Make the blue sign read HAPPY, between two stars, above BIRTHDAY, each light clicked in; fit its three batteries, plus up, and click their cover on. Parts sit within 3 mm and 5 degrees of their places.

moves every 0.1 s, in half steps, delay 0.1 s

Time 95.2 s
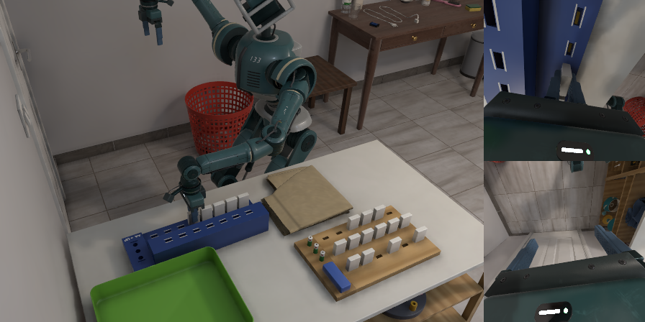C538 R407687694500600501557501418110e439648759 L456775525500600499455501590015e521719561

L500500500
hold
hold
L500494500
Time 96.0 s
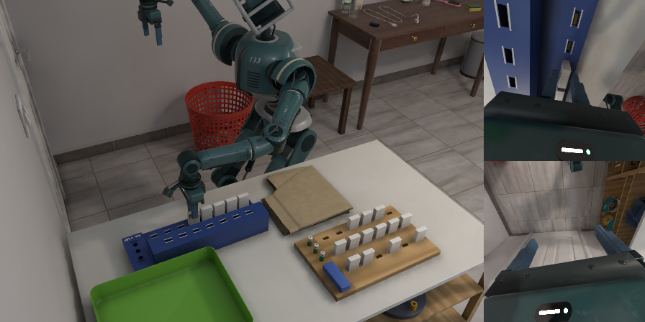C538 R406687693500600501557501418110e439648759 L456768525500600499455501590025e523717560

L536408498498500500500
L564430498498500502507
L588462497499500504500
L601488497499500504500
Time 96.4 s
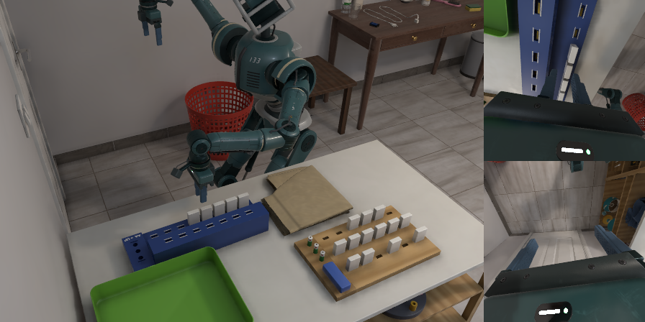C538 R406687693500600501557501418110e439648759 L464751525499600498455501589028e531710556

L605500498499500504500
L605502498
L607504496499500504500
L605504496
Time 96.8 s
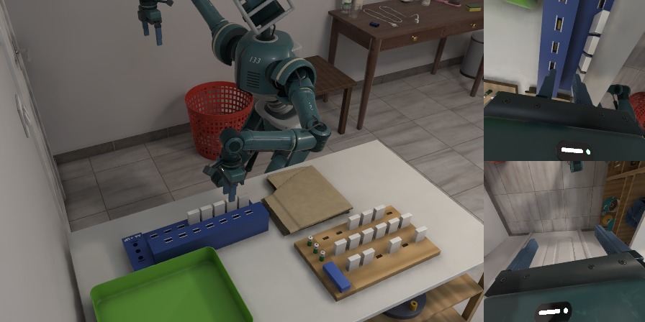C538 R406687693500600501557501418110e439648759 L489750524495600496455501589032e556710555

L607502496499500504500
L607502496499502504500
L609502497499502504500
L607502498499500504500
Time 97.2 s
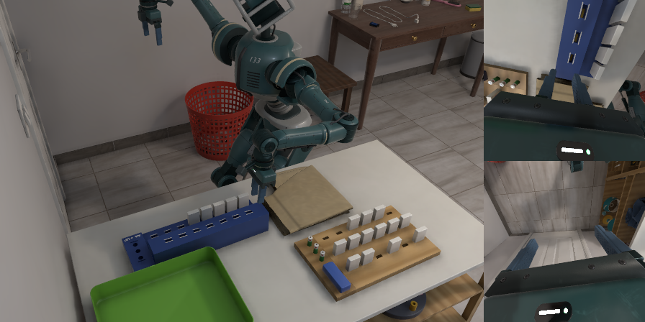C538 R406687693500600501557501418110e439648759 L513750524492600495456501590032e580705561

L605502496499500504500
L605502496499500504500e574464557
L607502496499500504500e566470559
L605502498499500504500
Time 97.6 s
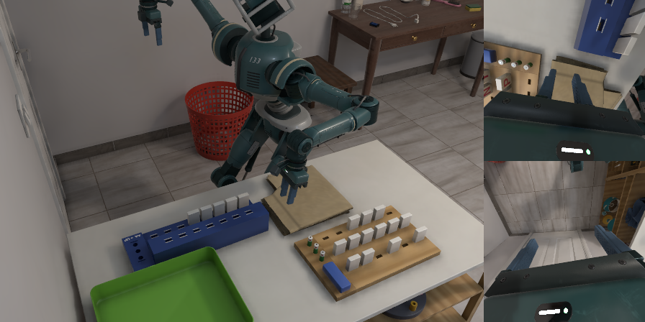C538 R406687693500600501557501417110e439648759 L536751523488599493456501590032e598696573

L605502496499500504500
L607502496499500504500
L607502496499500504500
L605502496497500505500
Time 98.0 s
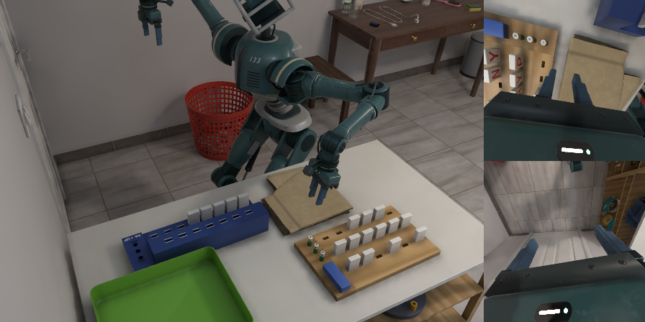C538 R406687693500600501557501418110e439648759 L556751523485599492456500590032e610691586

L605502496e527498546
L605508498498500502500e522506537
L593530498499500504500e519514531
L576552496499500504500
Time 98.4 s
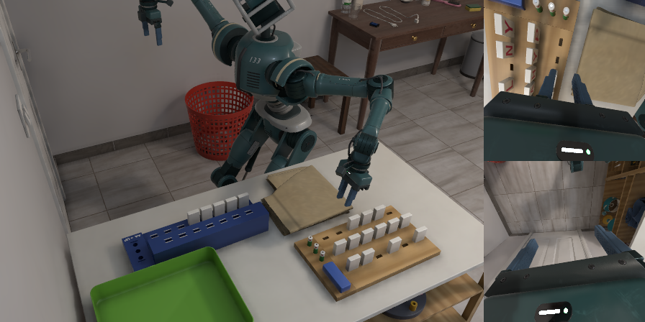C538 R406687693500600501557501418110e439648759 L582753522481598491456500590032e616690596

L544560497
L518556499
L502532500
L500510500
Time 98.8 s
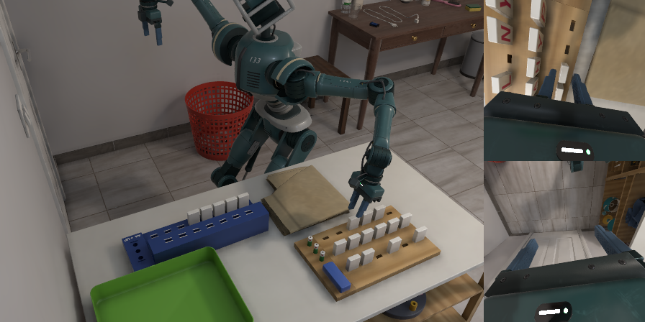C538 R406687693500600501557501418110e439648759 L591765522480597491456500590032e618693598

hold
hold
L500524500
L500548500500500500489
L500558500
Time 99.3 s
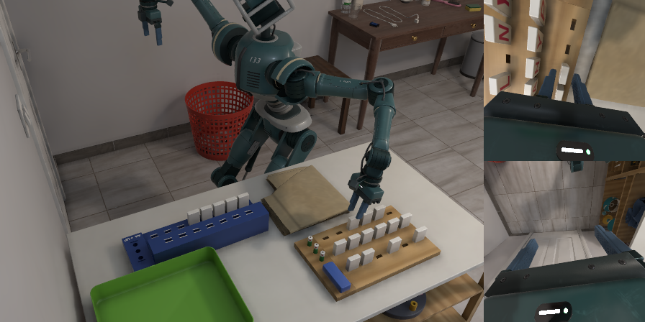C538 R406687693500600501557501418110e439648759 L591767522480598490456500590032e617693597

L500554500
L500532500498498500500
L500510500e503508504
L500500500500500498500
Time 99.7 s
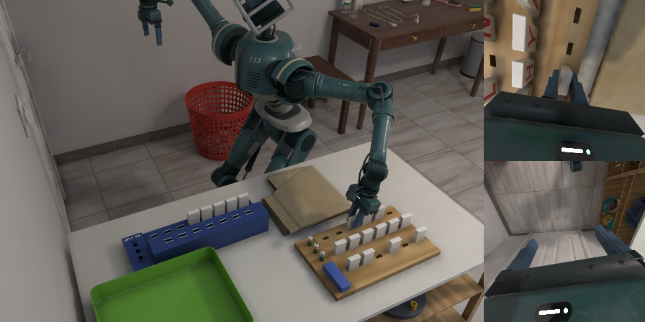C538 R406687693500600501557501418110e439648759 L590778522480597490456500590021e616696595

L500498500500500500479
L500500500500500500500
hold
L500500500
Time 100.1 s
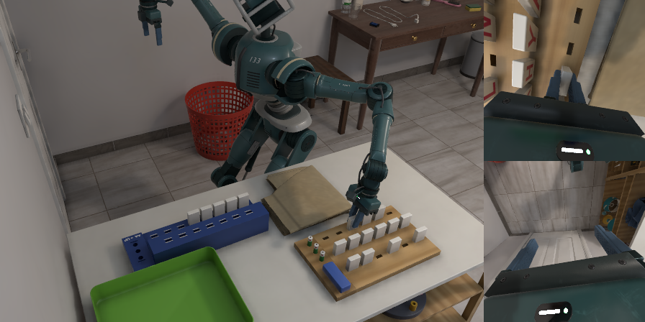C538 R406687693500600501557501418110e439648759 L591778522480597489455501589016e617696595

L500496500
L500476500
L500452500
L500424500
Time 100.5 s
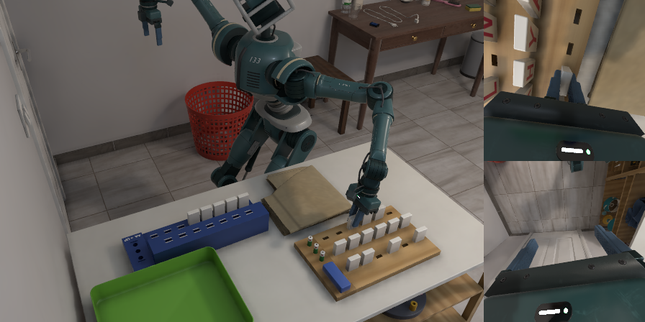C538 R406687693500600501557501418110e439648759 L590776522480597490455500589015e617696596

L498404500
L488398500e504482516
L468406501
L439432499
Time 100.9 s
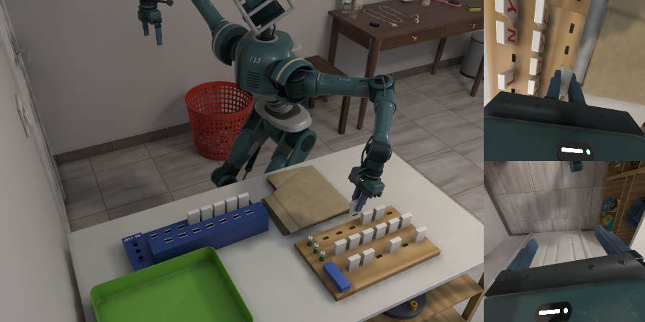C538 R406687693500600501557501418110e439648759 L589756522480597489455501589015e618691599

L413462499
L401486499
L394498498
L392502498e475512455
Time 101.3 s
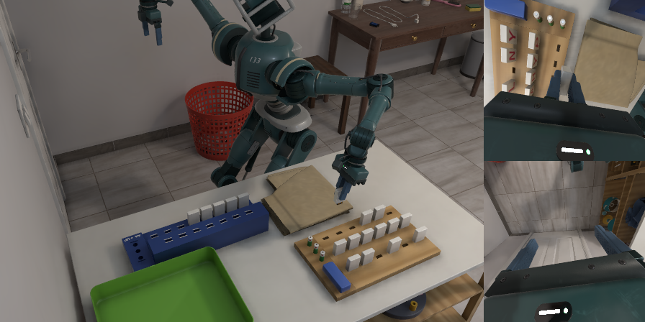C538 R406687693500600501557501418110e439648759 L573746521481598489455501589015e615688595

L394502498e470518450
L394502498
L395502500
L397502500
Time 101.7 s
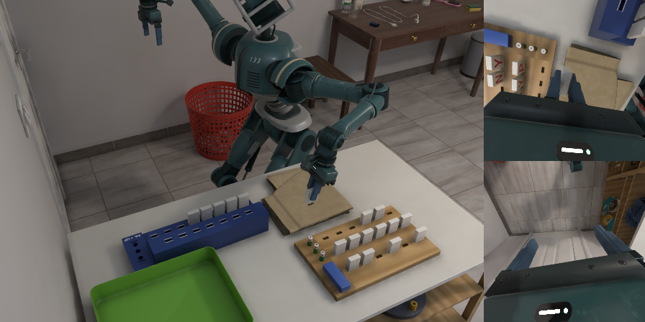C538 R406687693500600501557501418110e439648759 L552746521480598489455501589015e608691584

L394502498
L394502498
L394502498
L395500500
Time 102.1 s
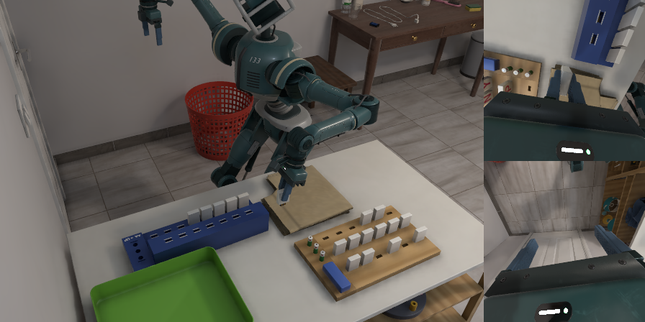C538 R406687693500600501557501418110e439648759 L526747521481598490455501589015e597697571

L395500500
L394500498
L396502498
L397502500e408522470
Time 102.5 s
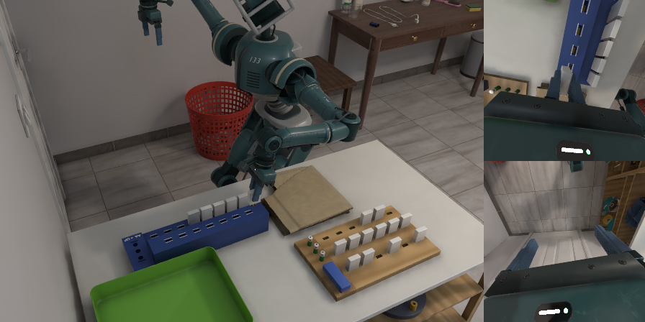C538 R406687693500600501557501418110e439648759 L503747520481598490455501589015e579706561

L395502500e405516476
L392500498
L395502500
L397502500
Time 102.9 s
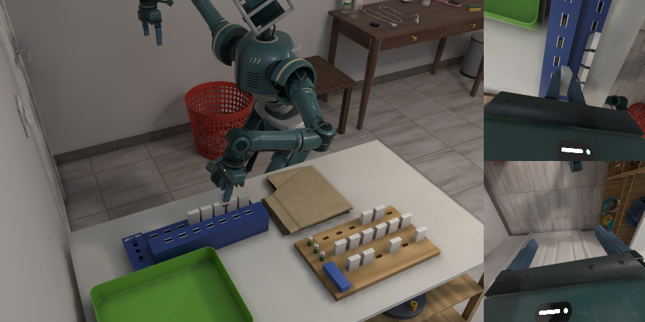C538 R406687693500600501557501418110e439648759 L480748520481598490455501590015e557710555

L396504498500500502500
L396512498
L401524499
L425552499
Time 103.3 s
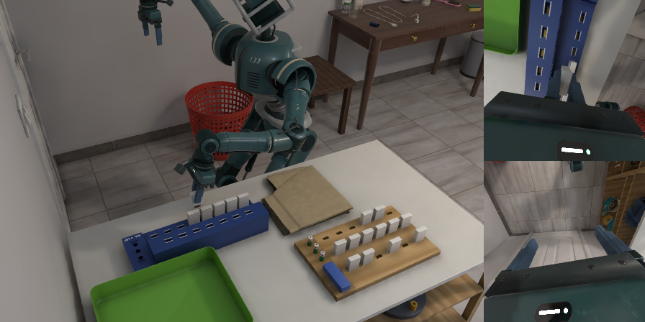C538 R406687693500600501557501418110e439648759 L457749520480598490455500590015e534711556

L451576499
L477578497
L493560497
L502532500500500500500
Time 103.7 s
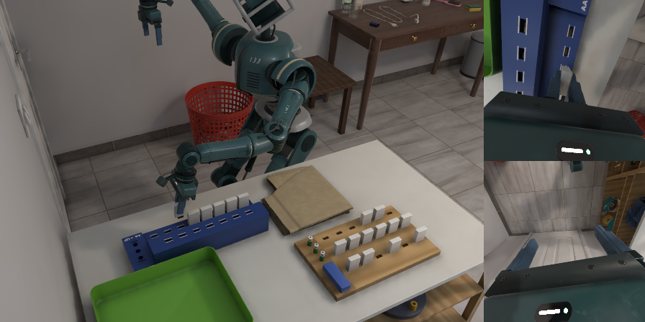C538 R406687693500600501557501418110e439648759 L445761520480597490455500590015e522716560

hold
L500500500
hold
hold
hold
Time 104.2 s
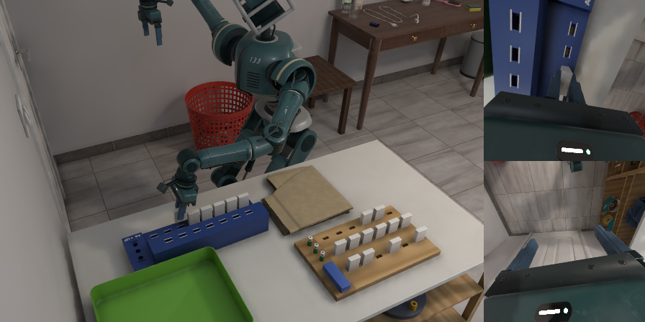C538 R406687693500600501557501418110e439648759 L445767520480597490455500590015e522717560

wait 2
L500508500
L500518500
L500522500498500500500
L500520500
L500518500
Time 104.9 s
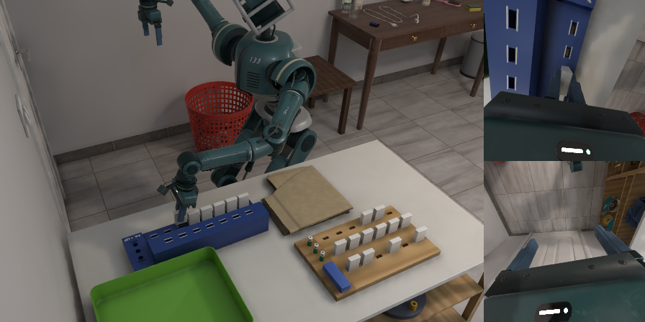C538 R406687693500600501557501418110e439648759 L445769520480597490455500590015e522718560

L500516500
L500520500
L500526498
L500532498
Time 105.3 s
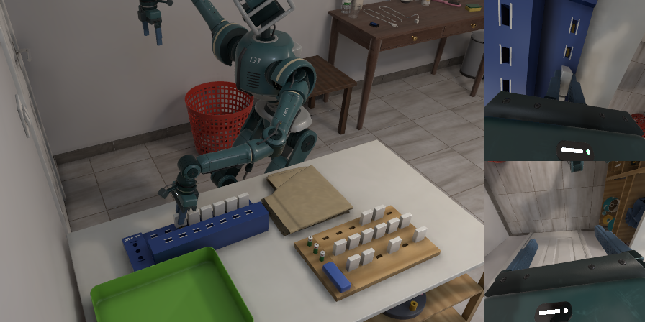C538 R406687693500600501557501418110e439648759 L445773520480597489455501590015e522720561

L498536498
L498536498
L500530498
hold
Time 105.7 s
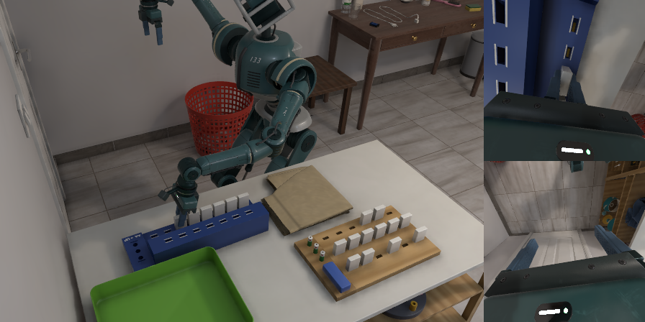C538 R407687694500600501557501418110e439648759 L445775520479597489455501590015e521721561

hold
L500516498
L500502500500500500510
L500500500
hold
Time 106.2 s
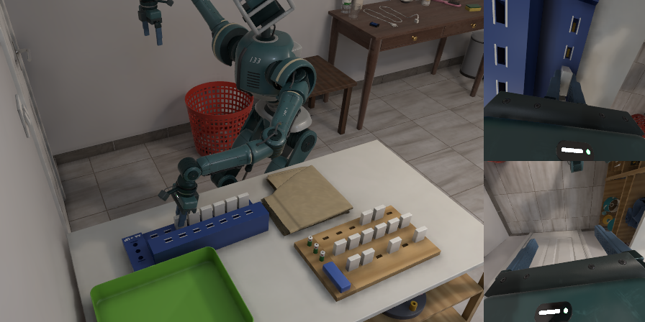C538 R406687693500600501556501417110e439648759 L445775520479597489455501589017e522721561

hold
L500494500
L500474500
L504446499
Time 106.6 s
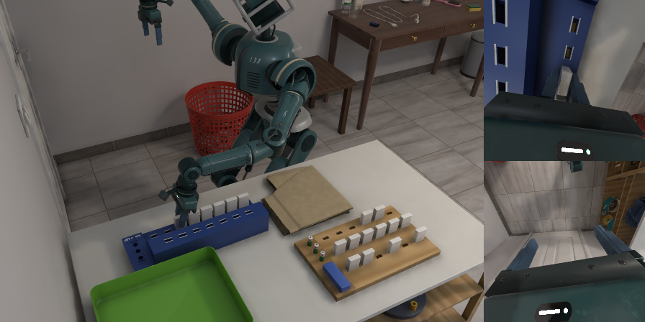C538 R406687693500600501557501418110e439648759 L445775520479597489455501590025e522721561

L520424499
L544416499502500498507
L575442501
L597474501
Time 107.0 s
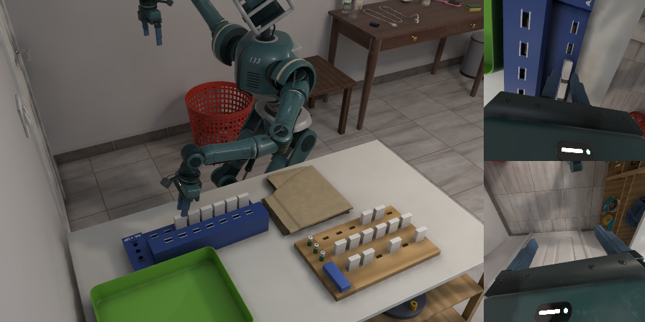C538 R406687693500600501557501418110e439648759 L449760520480597489455501589028e528715558

L611494501502500498500
L612498503
L612502503502500498500
L614502503
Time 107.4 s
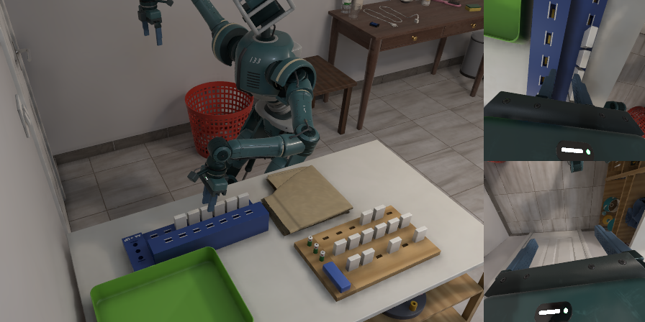C538 R406687693500600501557501418110e439648759 L472756520481598489455501590032e551714555

L614502503502500498500
L612502503502500498500
L612502503502500498500
L611502501502500498500
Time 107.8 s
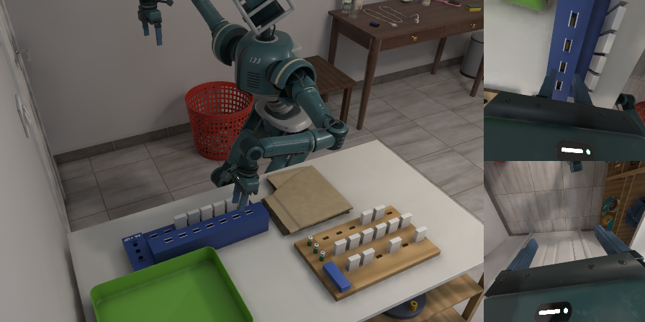C538 R406687693500600501557501418110e439648759 L494756521482598490455501589032e574709559

L611500501502500498500
L612500503502500498500
L614500503502500498500
L611500501502500498500
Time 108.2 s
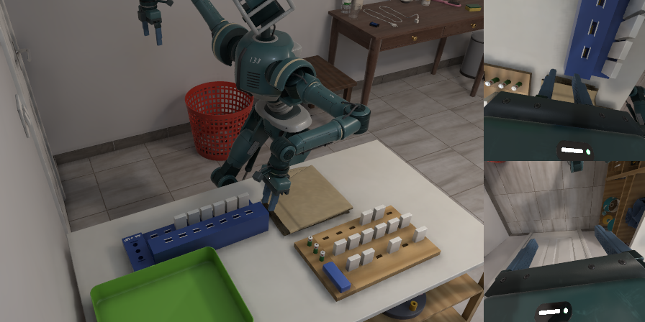C538 R406687693500600501557501418110e439648759 L521756521483598491455501589032e593699568

L611502501502500498500e553464553
L612502503502500498500
L612500503502500498500
L609500501
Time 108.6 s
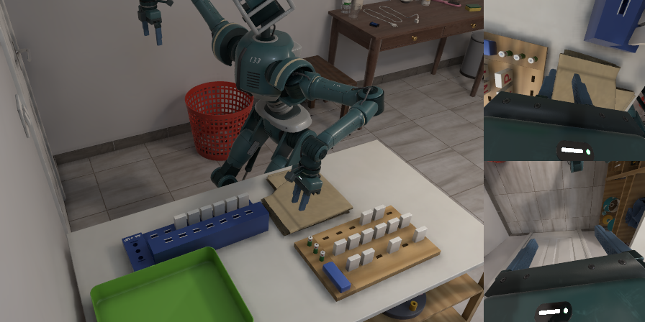C538 R406687693500600501557501418110e439648759 L546757522484598492455501589032e605690581

L609500501502500498500
L611500501
L609500501502500498500e524494541
L610500503e522500537
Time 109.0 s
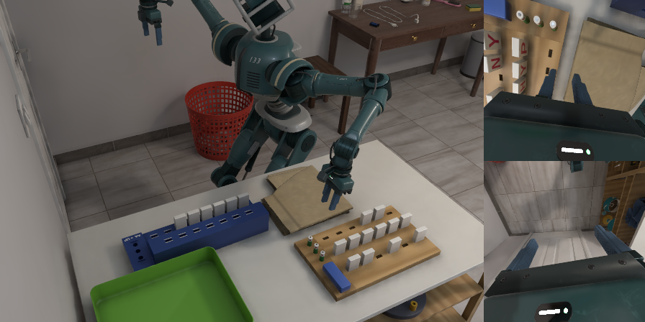C538 R406687693500600501557501418110e439648759 L571757523486599493455500589032e612685591

L612502503e517498532
L614500503501500496500e514502526
L609500501
L611502501
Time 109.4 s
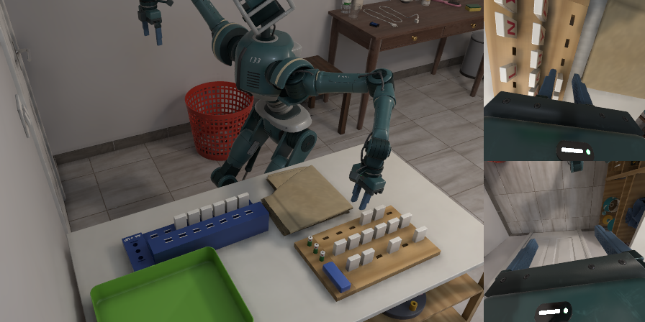C538 R406687693500600501557501418110e439648759 L595757523487599493455500589032e616685598

L611502501
L610502503502500498500
L608508502
L599518501
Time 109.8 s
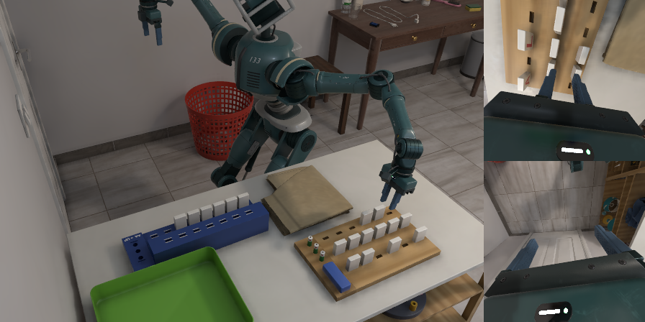C538 R406687693500600501557501418110e439648759 L620757524488599494455500589032e617687600

L565536500500502498500
L530546499
L510532500e501522496
L500510500
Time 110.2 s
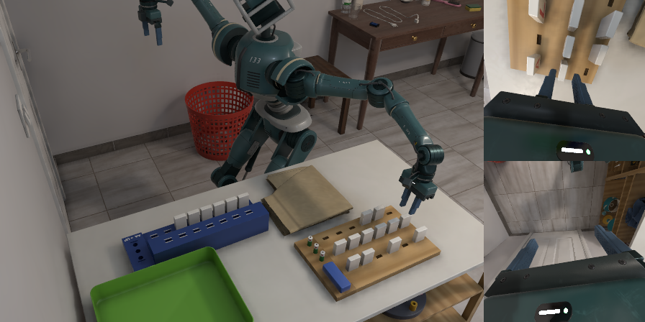C538 R406687693500600501557501418110e439648759 L635764524488599494456500590032e617693596

hold
L500500500
L500504500
L500524500500498498500
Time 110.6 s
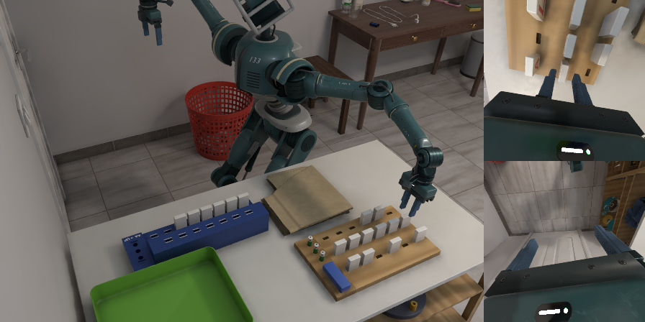C538 R406687693500600501557501418110e439648759 L635765524489599494456500590032e617695596

L500546498500500498489
L500556498
L500552500
L500530500
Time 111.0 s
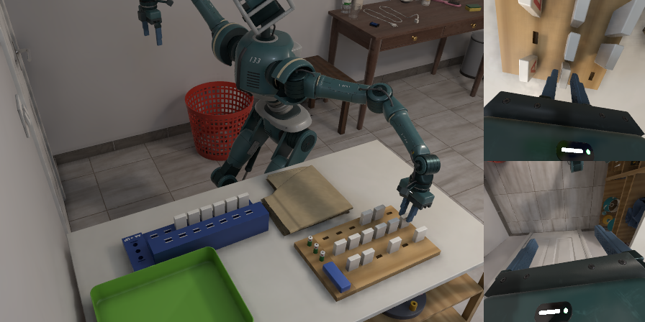C538 R406687693500600501557501418110e439648759 L635774524490599494456500590021e616698595

L500510500
hold
L500500500500498498479
hold
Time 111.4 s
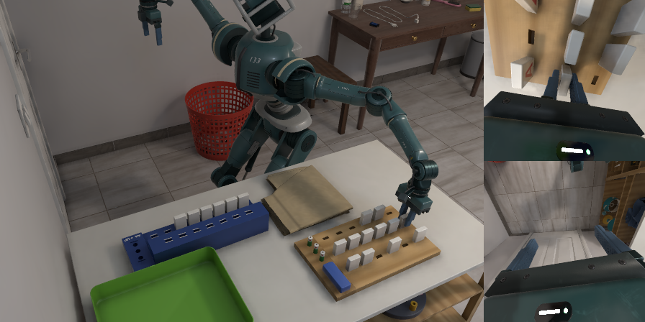C538 R406687693500600501557501418110e439648759 L635778524490599494456501590021e616700594

L500498500500500500500
hold
L500496500
L500476500
